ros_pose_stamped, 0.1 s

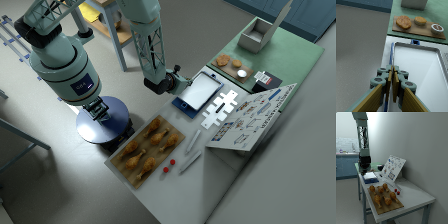R 619 428 64, 3 74 -67, 100 -1 4, 2. Base. Camera 982 -157 956, -32 35 -88, 74 67 -1
pose: {position: {x: 0.6187, y: 0.4281, z: 0.0641}, orientation: {x: -0.646, y: -0.648, z: -0.299, w: 0.273}}
gripper: {position: 0.0022}
base: {forward: 0.0000, left: 0.0000, turn_left: 0.000}

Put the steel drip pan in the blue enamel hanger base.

pose: {position: {x: 0.6187, y: 0.4281, z: 0.0511}, orientation: {x: -0.646, y: -0.648, z: -0.300, w: 0.271}}
gripper: {position: 0.0000}
base: {forward: -0.0002, left: 0.0000, turn_left: 0.000}
